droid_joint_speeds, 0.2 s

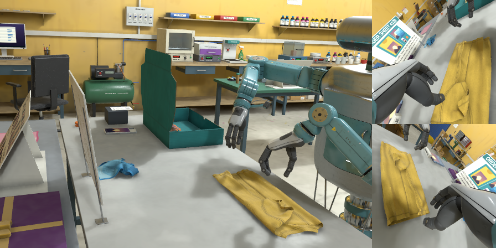R joints 112 66 -112 125 70 -44 30, 462 -214 127, 1 0 -100, 79 61 1, 38, tips 15 20 124, 21 73 125, 4 74 125. L joints 55 29 -42 120 47 -92 22, 478 87 137, 0 0 -100, -79 62 0, 38, tips 15 -21 124, 21 -73 125, 4 -74 125. Torso joints 278. Base. Camera 1131 968 568, -35 -90 -27, -94 35 5

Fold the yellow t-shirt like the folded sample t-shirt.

[0.02, 0.10, -0.08, 0.03, 0.36, 0.16, -0.71, 0.60, 0.000, 0.000, 0.000, 0.000, 0.000, 0.000, 0.000, 0.000, 0.000, 0.12, -0.29, -0.18, -0.36, 0.09, 0.21, -0.40, 0.60, 0.000, 0.000, 0.000, 0.000, 0.000, 0.000, 0.000, 0.000, 0.000, 0.000, 0.000, 0.000, 0.00]
